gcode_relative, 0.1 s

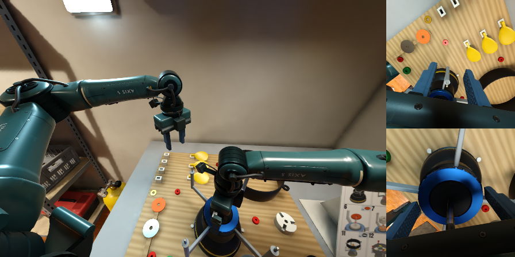R 333 22 152, 0 0 -100, 99 -10 0, 110. L 429 219 289, 0 0 -100, 88 -47 0, 46. Base. Camera 113 32 584, 79 30 -54, 35 -94 0

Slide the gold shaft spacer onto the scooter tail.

T1 G91 G1 X0.0 Y0.0 Z0.0 A0.0 B0.0 C12.4 S110.0
